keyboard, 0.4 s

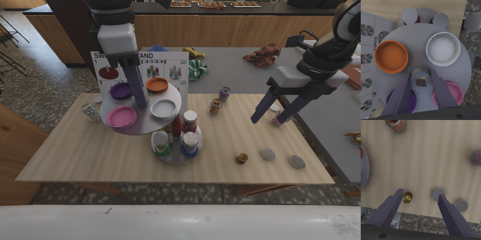R 285 308 240, 0 100 0, 100 0 0, 76. L -108 224 252, -1 100 0, 27 0 -96, 41. Base. Head 0 53. Camera 496, 0 80 60, 100 0 0

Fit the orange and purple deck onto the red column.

L> d76 f1 w5 e14 x10
